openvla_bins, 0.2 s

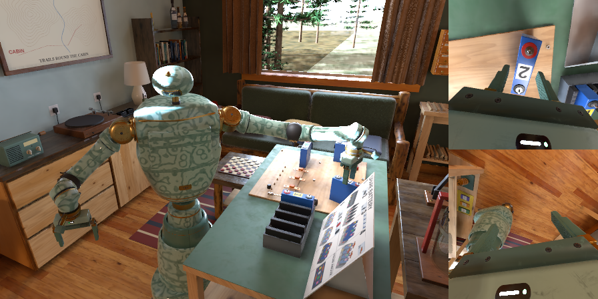R -539 334 1112, -1 87 49, -97 12 -23, 110. L 540 127 1298, 2 91 41, -72 29 -63, 56. Base. Camera 802, -2 -91 -41

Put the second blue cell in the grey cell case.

128 128 128 128 128 128 255 128 137 132 128 128 128 129 128 128 128
